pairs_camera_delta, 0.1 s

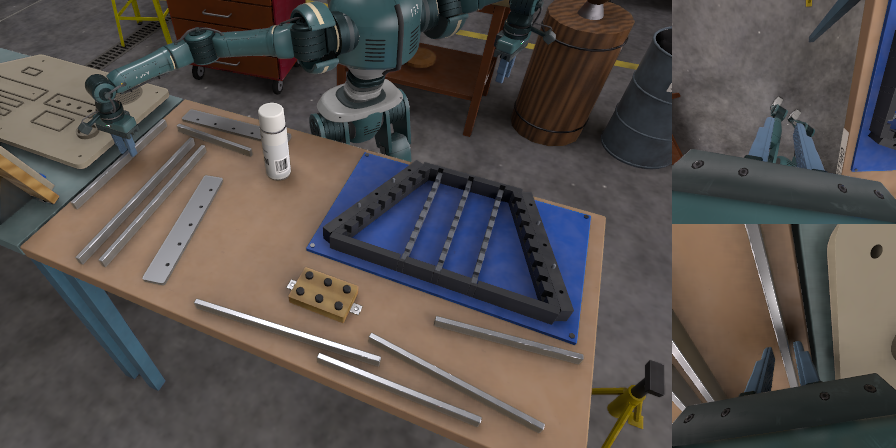R -617 -219 1391, 0 65 76, -92 -30 26, 28. L 473 -421 1330, 0 65 76, -64 58 -50, 28. Base. Camera 936, 0 -66 -75

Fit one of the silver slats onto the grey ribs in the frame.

R: position x=+0 y=+9 z=+11 rotation rx=+0.0 ry=+0.0 rz=+0.1 | L: position x=+0 y=+0 z=+0 | base forward=+0 left=+0 turn_left=+0.0
